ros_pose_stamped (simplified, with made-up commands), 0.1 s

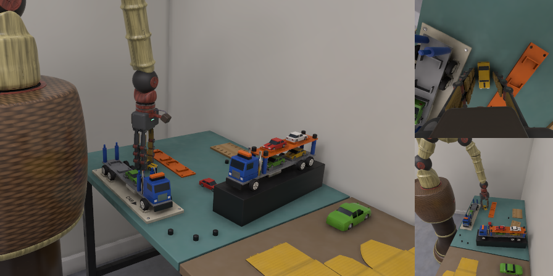R 505 65 27, 0 0 -100, 96 29 1, 48. Base. Camera -354 -944 573, 72 62 -33, 66 -75 4
pose: {position: {x: 0.5051, y: 0.0653, z: 0.0268}, orientation: {x: 0.594, y: 0.805, z: 0.003, w: 0.001}}
gripper: {position: 0.0477}
base: {forward: 0.0000, left: 0.0000, turn_left: 0.000}

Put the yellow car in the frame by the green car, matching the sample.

pose: {position: {x: 0.5052, y: 0.0653, z: 0.0264}, orientation: {x: 0.594, y: 0.805, z: 0.003, w: -0.001}}
